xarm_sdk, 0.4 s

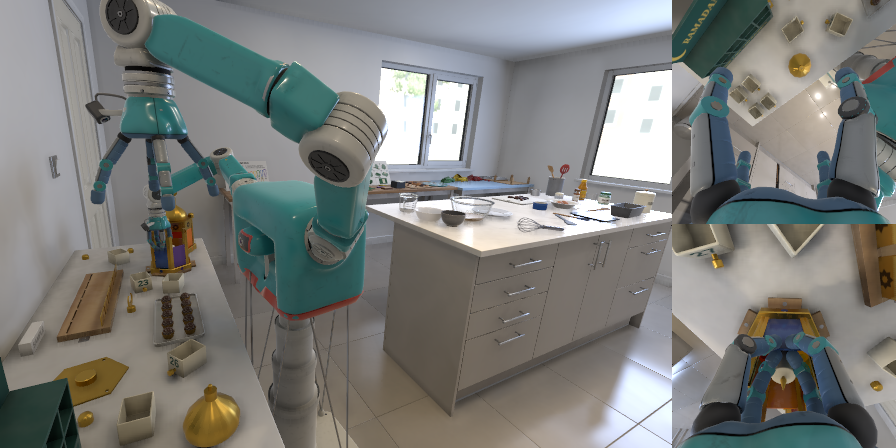R 304 -561 114, -1 0 -100, 18 -98 0, 12, tips 0 -13 123, 12 0 124, 0 13 123, -12 0 123. L 378 317 483, 0 0 -100, 0 -100 0, 126, tips 0 73 123, 73 0 123, 0 -73 123, -73 0 123. Base. Camera 433 845 577, -54 -80 -27, -83 55 4
right.set_servo_cartesian([304.0, -560.5, 113.6, 180.0, 0.3, 10.2])
right.set_gripper_position(80)
right.move_thumb(0.0, -12.5, 122.7)
right.move_index(11.6, 0.0, 123.7)
right.move_middle(0.0, 12.8, 122.5)
right.move_ring(-12.3, 0.0, 123.4)
left.set_servo_cartesian([378.0, 316.7, 483.2, -180.0, 0.0, 0.0])
left.set_gripper_position(850)
left.move_thumb(0.0, 72.7, 123.1)
left.move_index(72.8, 0.0, 123.1)
left.move_middle(0.0, -72.8, 123.1)
left.move_ring(-72.8, 0.0, 123.1)
base.move(0.0, 0.0, 0.0)

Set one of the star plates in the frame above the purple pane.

right.set_servo_cartesian([305.8, -556.5, 180.0, 180.0, 0.3, 7.0])
right.set_gripper_position(242)
right.move_thumb(0.0, -24.4, 122.7)
right.move_index(25.8, 0.0, 122.7)
right.move_middle(0.0, 24.5, 123.5)
right.move_ring(-25.0, 0.0, 122.4)
left.set_servo_cartesian([377.6, 316.8, 483.3, -180.0, 0.0, 0.0])
base.move(0.1, 0.0, 0.0)
